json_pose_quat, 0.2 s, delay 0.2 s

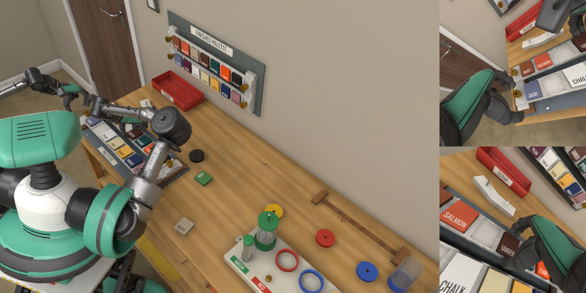R 526 26 51, 0 -2 -100, 88 -47 1, 58, tips 15 10 125, 24 83 125, 7 84 126, -10 41 57, -22 41 51. L 522 260 113, -1 0 -100, -97 26 1, 58, tips 15 -10 125, 24 -84 126, 6 -83 125, -10 -40 66, -22 -39 59. Base. Camera -307 -627 1042, 64 23 -73, 33 -94 -1
{"right": {"position": [0.526, 0.026, 0.051], "rotation": [0.007, 0.858, 0.514, -0.006], "gripper": 0.058, "thumb": [0.015, 0.010, 0.125], "index": [0.024, 0.083, 0.125], "middle": [0.007, 0.084, 0.126], "ring": [-0.010, 0.041, 0.057], "little": [-0.022, 0.041, 0.051]}, "left": {"position": [0.522, 0.260, 0.113], "rotation": [0.006, 0.609, -0.793, -0.003], "gripper": 0.058, "thumb": [0.015, -0.010, 0.125], "index": [0.024, -0.084, 0.126], "middle": [0.006, -0.083, 0.125], "ring": [-0.010, -0.040, 0.066], "little": [-0.022, -0.039, 0.059]}, "base": [0.000, 0.000, 0.000]}

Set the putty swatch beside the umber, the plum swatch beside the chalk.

{"right": {"position": [0.526, 0.021, 0.073], "rotation": [0.007, 0.856, 0.517, -0.006], "thumb": [0.016, 0.010, 0.125], "middle": [0.007, 0.084, 0.125], "ring": [-0.010, 0.040, 0.062], "little": [-0.021, 0.040, 0.058]}, "left": {"index": [0.024, -0.083, 0.125], "middle": [0.006, -0.084, 0.125], "ring": [-0.010, -0.041, 0.066], "little": [-0.021, -0.039, 0.059]}}
